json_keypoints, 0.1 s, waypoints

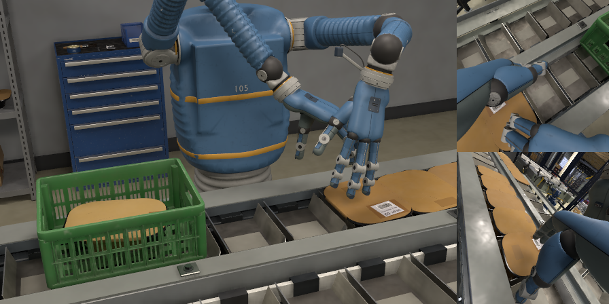R 646 103 182, 11 10 -99, 68 72 14, 150, tips 26 -13 198, 37 162 200, 7 163 200, -22 163 194. L 745 70 246, -59 -22 -77, -80 22 55, 60, tips 113 -139 138, 56 -213 171, 10 -238 169, -38 -225 162. Camera 2084 -662 876, -88 27 -39, 31 95 -3
{"right": {"points": [633.3, 91.2, 300.4, 588.2, 41.7, 169.6, 703.8, 163.9, 193.8], "thumb": [26.4, -13.1, 197.6], "index": [37.1, 162.5, 199.8], "middle": [7.0, 163.2, 199.5], "ring": [-22.1, 163.5, 193.7]}, "left": {"points": [816.1, 97.0, 338.9, 712.7, 79.1, 268.0, 777.5, 61.1, 223.8], "thumb": [113.1, -139.4, 137.9], "index": [55.8, -213.0, 171.0], "middle": [10.2, -238.4, 169.1], "ring": [-37.6, -224.8, 161.9]}}

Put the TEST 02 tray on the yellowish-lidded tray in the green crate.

{"right": {"points": [636.9, 172.5, 265.9, 596.2, 124.3, 133.0, 709.4, 247.9, 162.5], "thumb": [26.0, -12.5, 197.6], "index": [37.1, 162.7, 199.7], "middle": [6.9, 162.4, 199.6], "ring": [-22.1, 163.4, 193.7]}, "left": {"points": [824.7, 157.6, 307.0, 720.7, 150.4, 235.2, 784.0, 127.4, 191.0], "thumb": [112.8, -139.9, 138.0], "index": [57.1, -218.5, 164.7], "middle": [10.3, -238.3, 169.0]}}
